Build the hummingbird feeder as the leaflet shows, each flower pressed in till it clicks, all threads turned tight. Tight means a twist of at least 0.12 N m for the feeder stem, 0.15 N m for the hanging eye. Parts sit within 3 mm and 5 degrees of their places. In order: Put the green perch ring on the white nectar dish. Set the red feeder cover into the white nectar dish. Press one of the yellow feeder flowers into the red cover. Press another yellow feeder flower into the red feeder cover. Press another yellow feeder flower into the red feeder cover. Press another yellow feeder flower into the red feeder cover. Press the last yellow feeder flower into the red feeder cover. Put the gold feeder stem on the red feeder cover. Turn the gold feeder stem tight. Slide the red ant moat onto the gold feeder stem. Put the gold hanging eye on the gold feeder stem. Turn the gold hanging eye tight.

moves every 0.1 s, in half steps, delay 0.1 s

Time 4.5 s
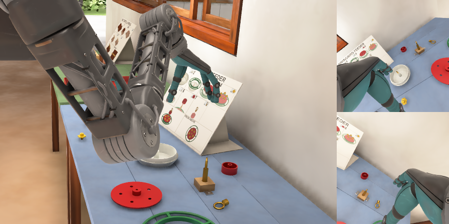C518 R518576517499600499595501532096t515488623i521606624m504606625r487607622e484568428 L457597569500600500405500469096t515512623i521394624m504394625r487393622e345528563

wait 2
Li501500500r500511501
Li502500500m501500500r500542494
Li502500500m502500500r502563467
Lr503551448
Lr503523456
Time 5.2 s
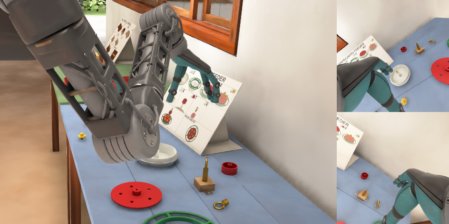C518 R518576517499600499595501532096t515488623i521606624m504606625r487607622e484568428 L457597569500600500405500469096t515512623i523395624m505394625r488438613e345528563

hold
Lr500500492
Lr500499496
hold
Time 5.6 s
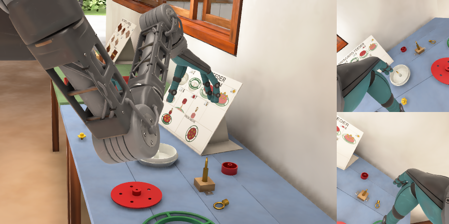C518 R518576517499600499595501532096t515488623i521606624m504606625r487607622e484568428 L457597569500600500405500469096t515512623i523394624m506394625r490460570e345528563

Ri501500500r500489501
Ri502500500m501500500r500458494
Ri502500500m502500500r502437467
Rm502500500r503450448
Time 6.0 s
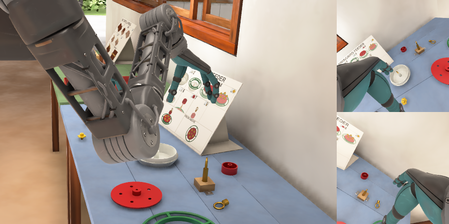C518 R518576517499600499595501532096t515488623i522605624m504606625r487590622e484568428 L457597569500600500405500469096t515512623i523394624m506394625r490459566e345528563

hold
Rr501496479
Rr500499493
Rt500501500i501499500m500499500r500500495
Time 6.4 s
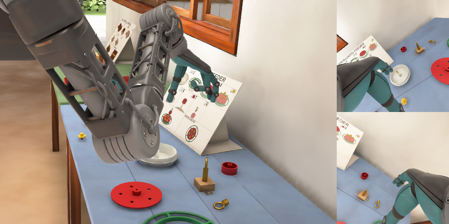C518 R518576517499600499595501532096t515488623i523606624m506606625r490540571e484568428 L457597569500600500405500469096t515512623i523394624m506394625r490459566e345528563

R503518486500484500500t500512501i500485501m500488500
R508546463500460500500i500485501r500501498
R511572442500442500500t500514501i500487500m500488500
R513580436500434500500t500512500i500489500m500488500
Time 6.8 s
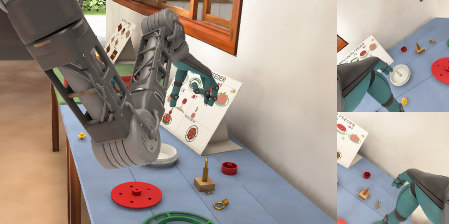C518 R519578515499600499592501539088t515495624i523596626m506599625r490540566e485570421 L457597569500600500405500469096t515512623i523394624m506394625r490459566e345528563

R513582436500434500500t500513500i500488500m500488500
R515582435500434500500t500513500i500488500m500488500
R512582434500434500500t500512500i500488500m500488500
R515582435500434500500t500510500i500488500m500488500
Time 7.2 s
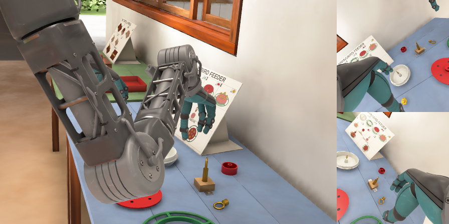C518 R521594503500600499566501575057t515510624i523581625m506584625r490540566e487570396 L457597569500600500405500469096t515512623i523394624m506394625r490459566e344528563

R513582436501434502500t500509500i500488500m500488500
R515584435501434502500t500509500i500495500m500488500
R515584435501434502500t500510500i500495500m500495500
R516582434500434500500t500504500m500495500
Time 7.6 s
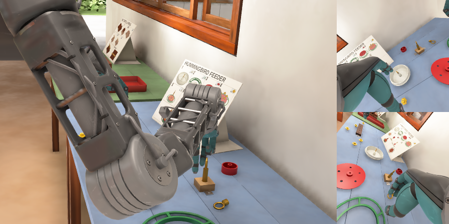C518 R524613488500600499519501598027t515524625i524565625m506567626r490540566e491563380 L457597569500600500405500469096t515512623i523394624m506394625r490459566e344528563

R515582435500436500500t500504500
R515582435500436500500t500506498i500496499m500495498r500500499
R514582438501434502500t500501500i500499500m500499500r500500501
R514580438500434500500t499500500r500500501
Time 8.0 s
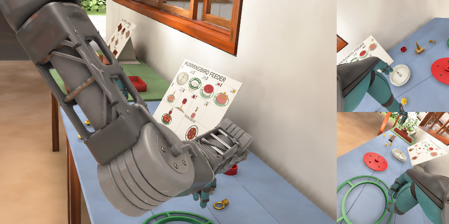C518 R526630474500600499474501597016t515531624i524562625m506562625r490540566e496559376 L457597569500600500405500469096t515512623i523394624m506394625r490459566e345528563

R509566450500442500500t500498501
R505546466500456500500i500501500
R503524482500472500500
R501512490499484498500r500500499
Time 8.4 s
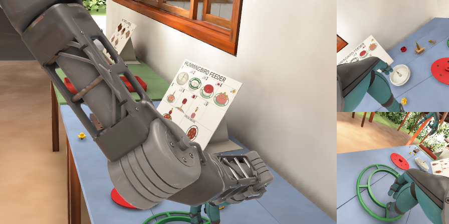C518 R529643464500600500439500579016t515531625i524562625m506562626r490540567e498559382 L457597569500600500405500469096t515512623i523394624m506394625r490459566e344528563

R501506495499492498500
R502502499
hold
hold
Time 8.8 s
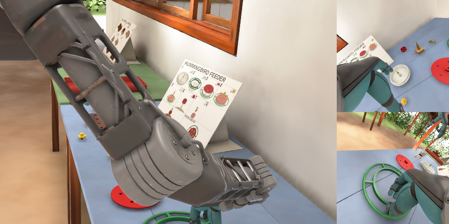C518 R529645463500600500433500574017t515531625i524562625m506562626r490540566e499559383 L457597569500600500405500469096t515512623i523394624m506394625r490459566e345528563

hold
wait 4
R500512500498498501500
R497526499
R497532499
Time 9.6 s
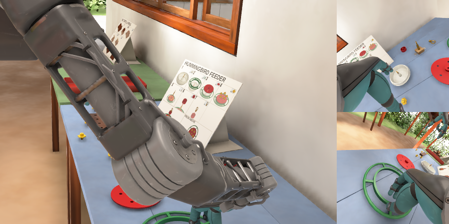C518 R529647462500600500432500574017t515531625i524562625m506562626r490540566e499559384 L457597569500600500405500469096t515512623i523394624m506394625r490459566e345528563

R497528499500498500500
R500520500
R501514502
R500508500
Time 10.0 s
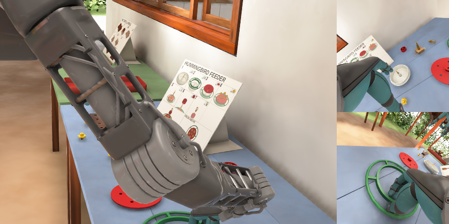C518 R528652463500600500432500573017t515531625i524562625m506562626r490540566e498561388 L457597569500600500405500469096t515512623i523394624m506394625r490459566e345528563

hold
R500500500
hold
Rt500506500i500495500m500494500
hold
Rt500506500i500495500m500494500
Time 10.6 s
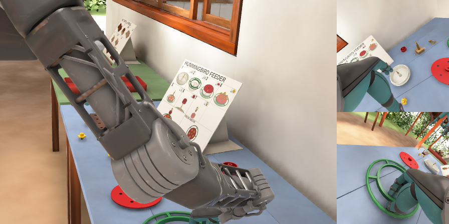C518 R528652462500600500432500573011t515533625i524560626m506559626r490540566e498561388 L457597569500600500405500469096t515512623i523394624m506394625r490459566e345528563

Rt500506500i500494500m500494500
Rt500505500i500495500m500499500
Rt500500499
Rt501515494i498494497m500492496r500500499
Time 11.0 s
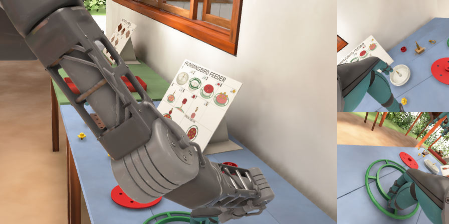C518 R528652463500600500432500573004t515537626i524556626m506556627r490540566e498561388 L457597569500600500405500469096t515512623i523394624m506394625r490459566e345528563

Rt503527488i497488494m499486492r500500497
R500500500501500502500t505536482i496484492m498482490
R502496499508500509500r500500497
R503492498517500516500r500500497
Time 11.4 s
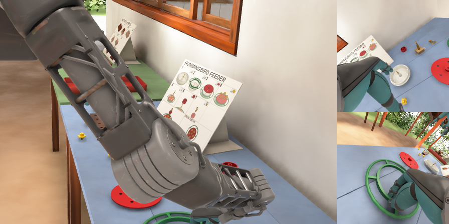C518 R528652462499600500432499573000t515539624i522554625m508554625r490540563e498561388 L457597569500600500405500469096t515512623i523394624m506394625r490459566e345528563

R504486495521500520500
R502482496521500520500i498483492r500500497
R502478496515500514500
R502476499510500508500t504532484m496482490r500501497
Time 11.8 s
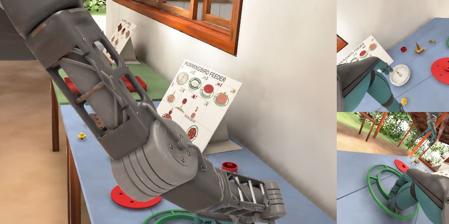C518 R529649462486598514433480572000t516540624i519555625m508555626r490540559e498562390 L457597569500600500405500469096t515512623i523394624m506394625r490459566e345528563

R500472500
R499466498
R499444498t502532483i502481491m498484490r500501499
R500422500
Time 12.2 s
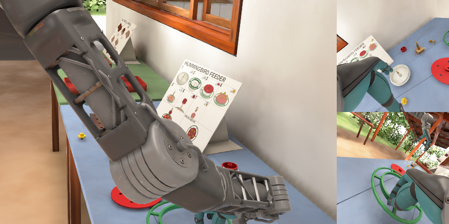C518 R528643462484597517433477571000t516540624i517556625m506553625r490541557e498561387 L457597569500600500405500469096t515512623i523394624m506394625r490459566e345528563

R502404499e511472449
R500398500501502502500t500531484i497483492m497483490r500501499e512468451
R500396500i496484493m496481489
R500394500
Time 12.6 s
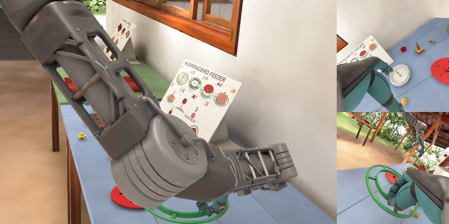C518 R529623462484597517434477572000t516541624i522556625m508555626r490543556e499556377 L457597569500600500405500469096t515512623i523394624m506394625r490459566e344528563

R500394500i499482492
R500394500
R498396501
R500402500i494487494m496480487
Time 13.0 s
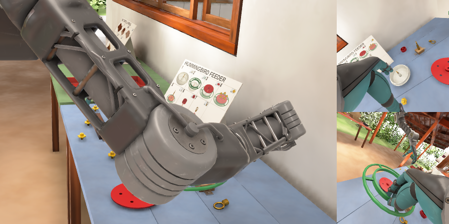C518 R529602462484597517434477572000t515540624i527554625m509556627r490543556e501550370 L457597569500600500405500469096t515512623i523394624m506394625r490459566e345528563

R500426500500502500500t504532484i494490496m496479487e513474483
R500452500t506532484i495489495
R500476500t506531484i496486493
R500488500
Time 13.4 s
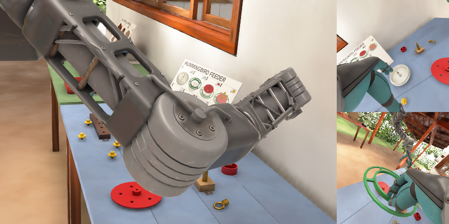C518 R529588462485597517435477572000t514541624i525556626m506556626r490543556e504545367 L457597569500600500405500469096t515512623i523394624m506394625r490459566e344528563

R500496500
Ri497483493
hold
hold
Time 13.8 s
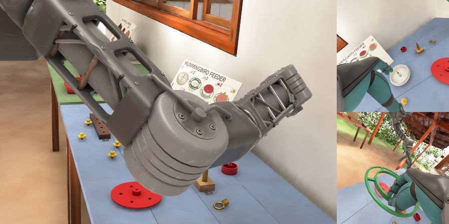C518 R529587462485597517435477572000t514541624i525556626m506556626r490543556e504545367 L457597569500600500405500469096t515512623i523394624m506394625r490459566e344528563

B500503501
B500510505
B500521510
Rt506531484i494485493 B500534515
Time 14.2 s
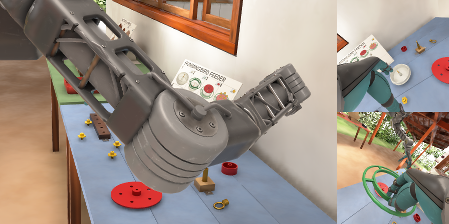C518 R528587463484597517434477572000t514540624i527555625m506556626r490543556e504545368 L456597570500600500405500469096t515512623i523394624m506394625r490459566e344528564

B501545520
B501554524
Rt507531484i495483492 B502561527
B504566530
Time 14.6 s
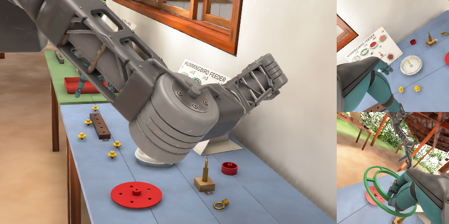C518 R522587489483597516430477568000t514540624i525555626m506556626r490543556e503545389 L443597591500600500407501463096t515512623i523394624m506394625r490459566e333528575

B506569532
B507571532
B508570531
B509566530
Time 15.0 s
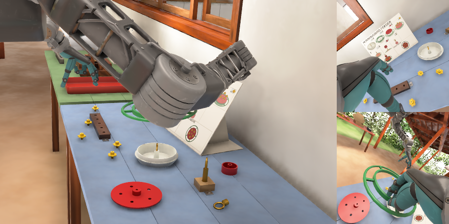C518 R511588526482597514424477561000t515540624i526555625m506556626r490543556e502545424 L424597621500600500411500455096t515512623i523394624m506394625r490459566e316528595

B510560528
B510553525
B509544520
B508534516
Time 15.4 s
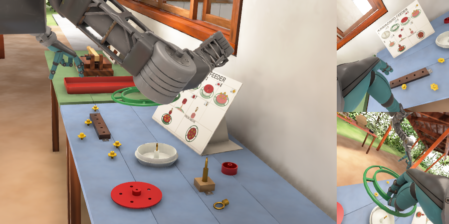C518 R503587555481597513420477556000t515540624i526555625m506556626r490543556e500545456 L409597643500600501414501449096t515512623i523394624m506394625r490459566e301528611

B506523511
R503498498503500501500 B503512506
hold
hold
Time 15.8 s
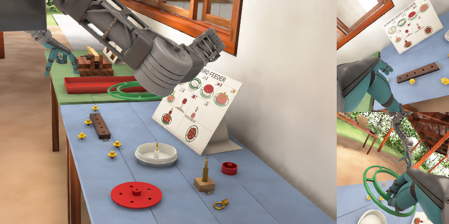C518 R498587569480597513418476553000t515540624i526555625m506556626r490543556e499545470 L401597654500600500416500446096t515512623i523394624m506394625r490459566e294528619

hold
hold
Rt507531485i494482492m498479487
hold
